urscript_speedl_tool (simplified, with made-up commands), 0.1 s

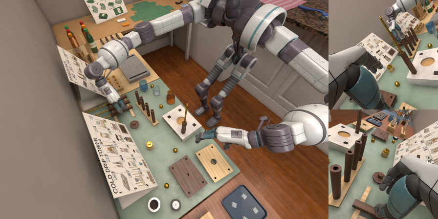R -298 769 581, 15 99 7, 48 -2 -88, 35, tips 22 30 153, 30 85 155, 6 86 154. L 198 683 289, -33 94 6, 92 34 -20, 119, tips 22 14 152, 30 -130 154, 6 -130 154. Base. Camera 861, -3 82 58, 100 4 0

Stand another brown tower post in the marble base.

right: speedl(in_tool([-0.095, -0.049, 0.055, 0.00, 0.21, 0.04]), a=5)
right: rq_move(180)
right: set_thumb([0.000, 0.000, 0.000])
right: set_index([0.000, 0.000, 0.000])
right: set_middle([0.000, 0.000, 0.000])
left: speedl(in_tool([0.000, 0.000, 0.000, 0.00, 0.00, 0.00]), a=5)
left: rq_move(0)
left: set_thumb([0.000, 0.000, 0.000])
left: set_index([0.000, 0.000, 0.000])
left: set_middle([0.000, 0.000, 0.000])
set_base([0.000, 0.000, 0.00])
